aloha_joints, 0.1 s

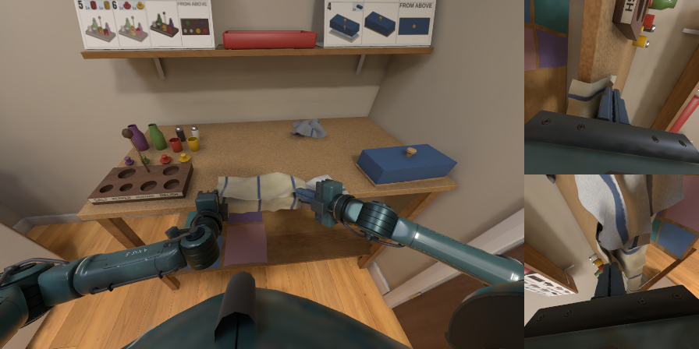R joints 15 61 -39 131 -163 34 -35, 460 -160 86, 78 49 -39, -45 0 -89, 2. L joints 44 35 -79 125 -20 -88 172, 479 98 80, 94 2 -34, 34 1 94, 2. Torso joints 301. Base. Head -6 41. Camera 113 -8 476, 75 -7 -66, -10 -100 0
[0.774, 0.606, -1.387, 2.184, -0.346, -1.544, 3.005, 0.02, 0.257, 1.058, -0.681, 2.285, -2.844, 0.594, -0.609, 0.02, 0.301, 0.000, 0.000, 0.000, -0.099, 0.722]

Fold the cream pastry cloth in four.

[0.695, 0.600, -1.366, 2.172, -0.454, -1.517, 3.000, 0.00, 0.065, 0.955, -0.499, 2.282, -2.824, 0.584, -0.783, 0.00, 0.301, 0.000, 0.000, 0.000, -0.096, 0.722]
